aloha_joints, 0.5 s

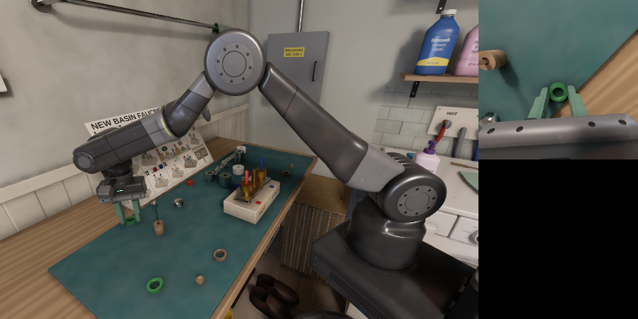R joints -54 62 51 0 67 74, 505 506 23, 0 0 -100, 33 94 0, 31. Torso joints 485. Base. Camera -89 521 441, 76 -50 -42, -55 -83 0
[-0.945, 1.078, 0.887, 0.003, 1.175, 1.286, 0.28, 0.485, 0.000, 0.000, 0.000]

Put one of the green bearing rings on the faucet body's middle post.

[-0.922, 0.912, 1.045, 0.003, 1.183, 1.263, 0.21, 0.485, 0.000, 0.000, 0.000]
